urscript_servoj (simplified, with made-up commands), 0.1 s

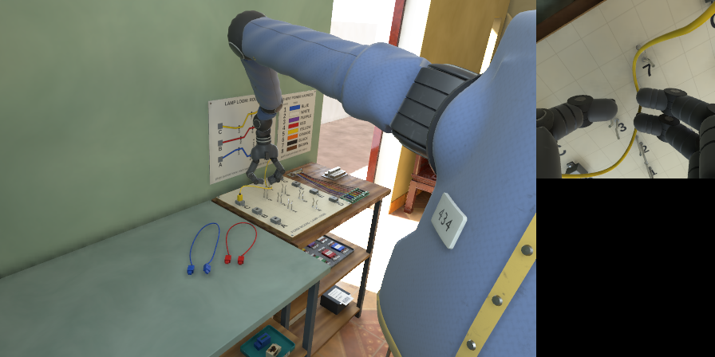R joints 111 55 119 70 44 29 -53, 260 -1101 62, -9 -1 -100, -98 -17 10, 18, tips 0 -20 157, 15 20 159, -15 20 159. Torso joints 739. Base. Camera 399 287 684, -10 -91 -40, -100 9 5
servoj([1.9379, 0.9615, 2.0726, 1.2171, 0.7634, 0.5054, -0.9333])
rq_move(225)
set_thumb([0.000, -0.020, 0.157])
set_index([0.015, 0.020, 0.159])
set_middle([-0.015, 0.020, 0.159])
set_torso([0.739])
set_base([0.000, 0.000, 0.0000])

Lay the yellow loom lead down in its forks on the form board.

servoj([1.9048, 0.9666, 2.0880, 1.2002, 0.7737, 0.4922, -0.9790])
rq_move(220)
set_thumb([0.000, -0.023, 0.158])
set_index([0.015, 0.022, 0.160])
set_middle([-0.015, 0.021, 0.161])
set_base([0.000, 0.000, -0.0002])
